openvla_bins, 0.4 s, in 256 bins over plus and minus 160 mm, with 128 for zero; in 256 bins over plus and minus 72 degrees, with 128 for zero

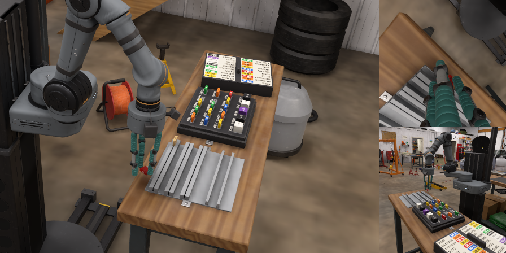R -135 117 1387, -12 85 51, -95 -24 18, 35. Base. Camera 927, 11 -83 -55

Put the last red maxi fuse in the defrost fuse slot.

171 77 180 113 103 121 64 128 128 128
